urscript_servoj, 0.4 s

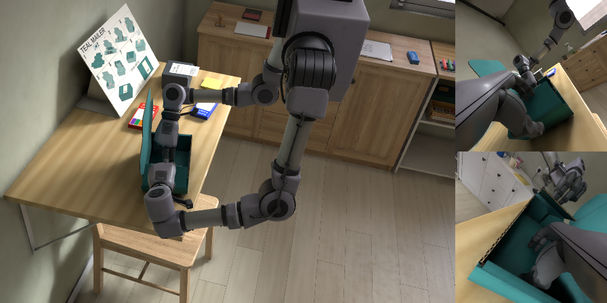R joints 4 -3 80 -145 82 83, 399 -49 998, 7 1 -100, -1 100 0, 56, tips 15 12 125, 24 82 125, 5 83 125, -11 40 65, -27 38 59. L joints -1 16 75 -92 84 75, 374 136 1069, 5 -54 -84, -8 83 -55, 56, tips 15 -12 124, 24 -84 125, 5 -82 125, -11 -40 66, -27 -38 60. Torso joints 739. Base. Camera 232 1193 2133, -2 -76 -66, -99 -6 10
servoj([0.0673, -0.0450, 1.3883, -2.5282, 1.4257, 1.4556]) # right
rq_move(107) # right
set_thumb([0.015, 0.012, 0.125]) # right
set_index([0.024, 0.082, 0.125]) # right
set_middle([0.005, 0.083, 0.125]) # right
set_ring([-0.011, 0.040, 0.065]) # right
set_little([-0.027, 0.038, 0.059]) # right
servoj([-0.0160, 0.2811, 1.3005, -1.6086, 1.4638, 1.3145]) # left
rq_move(106) # left
set_thumb([0.015, -0.012, 0.124]) # left
set_index([0.024, -0.084, 0.125]) # left
set_middle([0.005, -0.082, 0.125]) # left
set_ring([-0.011, -0.040, 0.066]) # left
set_little([-0.027, -0.038, 0.060]) # left
set_torso([0.739])
set_base([0.000, 0.000, 0.0000])

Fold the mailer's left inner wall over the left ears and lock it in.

servoj([0.0628, -0.0426, 1.3663, -2.5310, 1.4015, 1.4406]) # right
rq_move(108) # right
set_index([0.024, 0.081, 0.125]) # right
set_middle([0.005, 0.082, 0.125]) # right
servoj([-0.0025, 0.1896, 1.2345, -1.6035, 1.4638, 1.2553]) # left
rq_move(104) # left
set_thumb([0.015, -0.011, 0.125]) # left
set_index([0.024, -0.085, 0.125]) # left
set_middle([0.005, -0.081, 0.125]) # left
set_ring([-0.011, -0.041, 0.065]) # left
